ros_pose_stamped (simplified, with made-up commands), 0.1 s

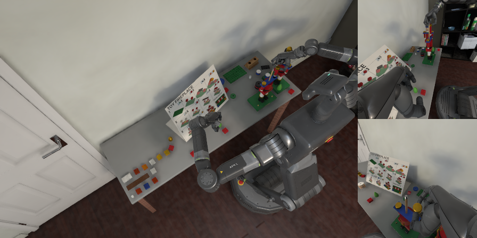R 403 -227 331, -15 46 -87, 96 29 -1, 12, tips 18 28 107, 18 65 108, 6 45 63, -10 43 56, -22 42 51. L 322 267 277, -35 -30 -89, -64 77 0, 24, tips 16 -20 106, 16 -74 108, 6 -44 74, -10 -40 66, -22 -39 60. Base. Camera -170 735 1684, 42 -18 -89, -54 -83 -8
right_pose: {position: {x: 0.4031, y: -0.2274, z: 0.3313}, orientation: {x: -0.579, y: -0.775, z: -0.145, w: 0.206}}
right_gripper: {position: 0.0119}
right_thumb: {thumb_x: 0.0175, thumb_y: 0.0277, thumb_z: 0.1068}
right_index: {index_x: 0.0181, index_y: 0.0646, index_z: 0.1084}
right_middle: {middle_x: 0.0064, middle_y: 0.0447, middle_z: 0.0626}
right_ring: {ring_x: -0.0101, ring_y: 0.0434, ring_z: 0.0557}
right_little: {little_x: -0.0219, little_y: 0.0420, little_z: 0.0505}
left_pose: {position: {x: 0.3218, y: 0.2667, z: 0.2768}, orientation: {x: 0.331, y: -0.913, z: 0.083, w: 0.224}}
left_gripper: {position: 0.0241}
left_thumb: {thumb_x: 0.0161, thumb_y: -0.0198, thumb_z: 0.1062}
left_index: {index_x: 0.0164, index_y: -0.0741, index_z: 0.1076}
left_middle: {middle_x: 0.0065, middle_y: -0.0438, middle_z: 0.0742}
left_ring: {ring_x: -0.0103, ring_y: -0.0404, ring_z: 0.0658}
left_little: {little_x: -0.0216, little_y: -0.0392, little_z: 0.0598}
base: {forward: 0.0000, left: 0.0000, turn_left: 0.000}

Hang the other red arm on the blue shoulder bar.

right_pose: {position: {x: 0.4048, y: -0.2296, z: 0.3240}, orientation: {x: -0.578, y: -0.775, z: -0.149, w: 0.208}}
right_gripper: {position: 0.0000}
right_thumb: {thumb_x: 0.0177, thumb_y: 0.0341, thumb_z: 0.1036}
right_index: {index_x: 0.0194, index_y: 0.0556, index_z: 0.1044}
right_middle: {middle_x: 0.0064, middle_y: 0.0447, middle_z: 0.0625}
right_ring: {ring_x: -0.0102, ring_y: 0.0437, ring_z: 0.0556}
right_little: {little_x: -0.0215, little_y: 0.0420, little_z: 0.0504}
left_pose: {position: {x: 0.3218, y: 0.2667, z: 0.2768}, orientation: {x: 0.332, y: -0.913, z: 0.083, w: 0.224}}
left_gripper: {position: 0.0243}
left_thumb: {thumb_x: 0.0161, thumb_y: -0.0197, thumb_z: 0.1063}
left_index: {index_x: 0.0164, index_y: -0.0743, index_z: 0.1074}
left_middle: {middle_x: 0.0065, middle_y: -0.0438, middle_z: 0.0743}
left_ring: {ring_x: -0.0104, ring_y: -0.0403, ring_z: 0.0660}
left_little: {little_x: -0.0214, little_y: -0.0392, little_z: 0.0599}
base: {forward: 0.0000, left: -0.0001, turn_left: 0.000}
